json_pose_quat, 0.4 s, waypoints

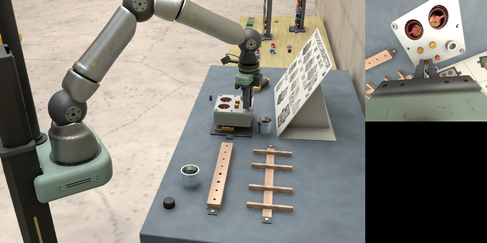R 613 -130 103, 0 0 -100, 84 55 0, 10. Base. Camera -150 -1234 746, 37 80 -47, 90 -44 -4
{"arm": {"position": [0.613, -0.130, 0.103], "rotation": [0.000, 0.476, 0.880, 0.002], "gripper": 0.010}, "base": [0.000, 0.000, 0.000]}

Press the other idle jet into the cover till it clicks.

{"arm": {"position": [0.613, -0.130, 0.093], "gripper": 0.000}}
